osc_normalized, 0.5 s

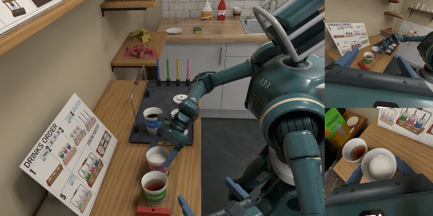R 465 195 133, 46 54 -70, 76 -65 0, 86. L 279 477 329, 55 -82 -16, -83 -56 0, 110. Base. Camera 274 867 827, 20 -80 -57, -98 -20 -5

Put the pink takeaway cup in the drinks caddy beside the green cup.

[0.000, -0.001, -0.120, 0.000, 0.000, 0.000, -0.46, 0.000, 0.000, 0.000, 0.000, 0.000, 0.000, -1.00, 0.000, 0.000, 0.000]
